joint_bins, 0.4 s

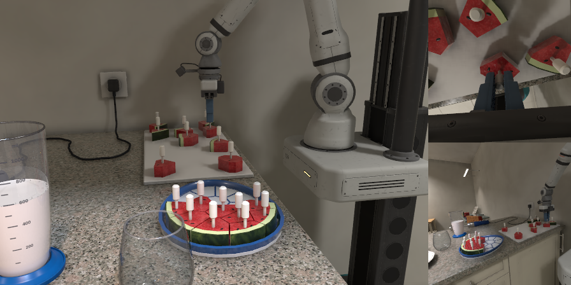R joints 19 8 132 0 41 -9, 400 -119 68, 0 0 -100, -18 -98 0, 11. Torso joints 466. Camera 581 1024 323, -16 -95 -28, -99 17 -1

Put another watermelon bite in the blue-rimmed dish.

109 106 117 128 161 131 19 128
